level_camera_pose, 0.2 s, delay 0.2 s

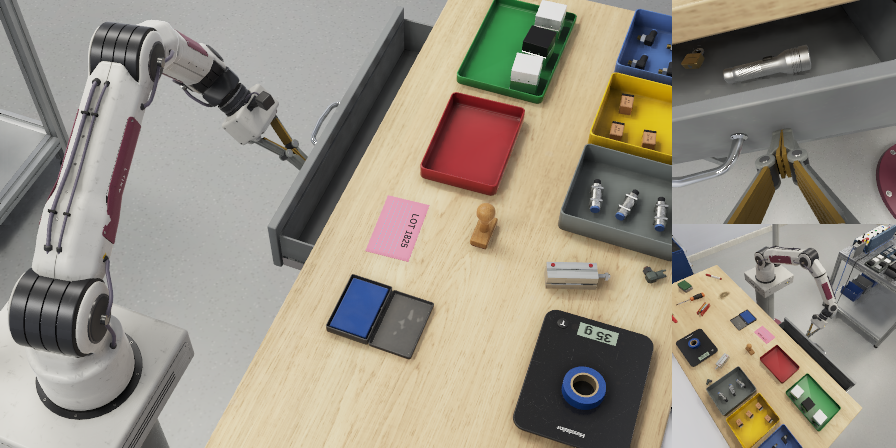R -130 1483 1295, 66 70 -27, -39 0 -92, 0. Camera 1534, -4 79 61, 100 5 0
R467871574566570473461500408000

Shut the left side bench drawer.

R491871564576557468461500408000
